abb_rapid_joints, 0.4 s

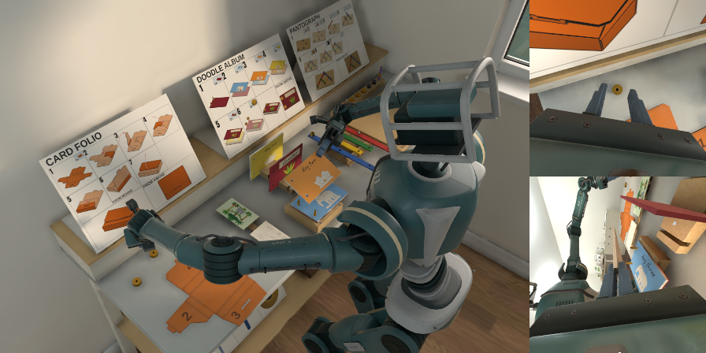R joints 86 55 -114 86 -1 69 -45, 432 -149 137, -22 96 -17, 37 -8 -93, 5. L joints 100 55 -125 61 -54 47 -37, 607 445 77, 40 -22 -89, -48 -87 -1, 38. Torso joints 359. Base. Camera -209 847 1156, 48 -54 -69, -74 -67 1
T_ROB_R: MoveAbsJ [85.5,55.1,-113.5,86.3,-1.4,68.6,-45.5], vmax, fine, tool0;
T_ROB_R: g_MoveTo 5.2;
T_ROB_L: MoveAbsJ [100.5,55.4,-124.9,61.2,-54.5,47.2,-37.3], vmax, fine, tool0;
T_ROB_L: g_MoveTo 37.9;
Set_torso [358.6];
Set_base [0.0,0.0,0.0];

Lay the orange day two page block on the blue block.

T_ROB_R: MoveAbsJ [82.4,54.3,-117.8,87.6,1.6,69.0,-34.1], vmax, fine, tool0;
T_ROB_R: g_MoveTo 0.3;
T_ROB_L: MoveAbsJ [100.3,55.4,-124.9,61.1,-54.4,47.1,-37.4], vmax, fine, tool0;
Set_torso [359.5];
Set_base [0.0,0.1,0.0];
